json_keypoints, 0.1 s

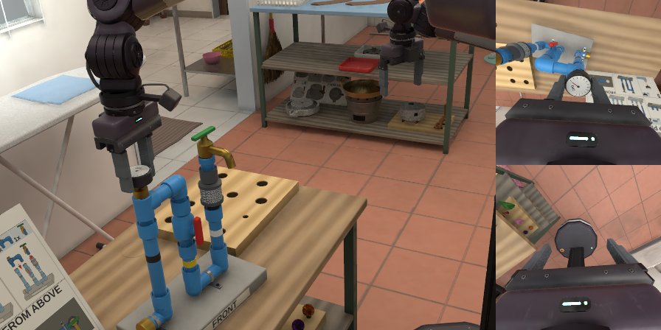R 371 -57 1015, 0 0 -100, 0 -100 0, 110. L 103 785 1138, 0 0 -100, -51 86 0, 48. Base. Camera -760 1041 1588, 79 -42 -45, -51 -86 -8
{"right": {"points": [371.1, -56.9, 1134.6, 370.9, 7.8, 1014.5, 370.9, -122.2, 1014.7]}, "left": {"points": [102.8, 785.0, 1258.3, 85.7, 814.3, 1138.3, 120.4, 756.3, 1138.3]}, "base": [0.0, 0.0, 0.000]}

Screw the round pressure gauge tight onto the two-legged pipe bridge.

{"right": {"points": [371.3, -57.2, 1134.5, 371.1, 7.7, 1014.4, 371.1, -122.3, 1014.6]}, "left": {"points": [103.6, 784.7, 1258.3, 96.5, 796.6, 1138.3, 111.1, 773.2, 1138.3]}, "base": [0.0, -0.1, 0.000]}
